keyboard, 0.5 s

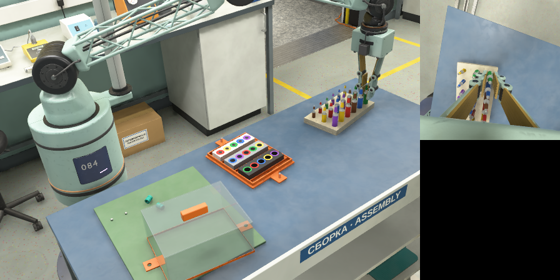R 508 860 1507, 0 100 0, 69 0 -73, 18. Base. Camera 930, -5 56 83, 100 9 0

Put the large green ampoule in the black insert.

> a2 r73 s2 x3
